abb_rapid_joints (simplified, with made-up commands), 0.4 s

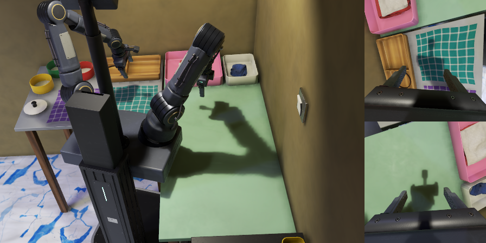R joints 38 14 31 126 -40 32 -70, 390 -266 170, 24 7 -97, 97 2 24, 88. L joints -19 18 -1 124 -45 32 -35, 414 131 201, 33 -4 -94, -94 -6 -33, 90. Torso joints 538. Base. Camera -1075 -670 1368, 69 25 -68, 29 -96 -6
T_ROB_R: MoveAbsJ [38.3,13.6,31.5,125.8,-40.4,32.2,-69.8], v10, fine, tool0;
T_ROB_R: g_MoveTo 87.7;
T_ROB_L: MoveAbsJ [-19.4,17.7,-1.0,124.4,-44.6,32.0,-34.5], v10, fine, tool0;
T_ROB_L: g_MoveTo 90.0;
Set_torso [538.0];
Set_base [0.0,0.0,0.0];

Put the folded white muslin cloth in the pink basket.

T_ROB_R: MoveAbsJ [39.5,12.1,30.1,128.9,-40.5,31.2,-69.3], v80, fine, tool0;
T_ROB_R: g_MoveTo 90.7;
T_ROB_L: MoveAbsJ [-14.8,13.7,-0.5,127.1,-41.3,32.1,-42.6], v80, fine, tool0;
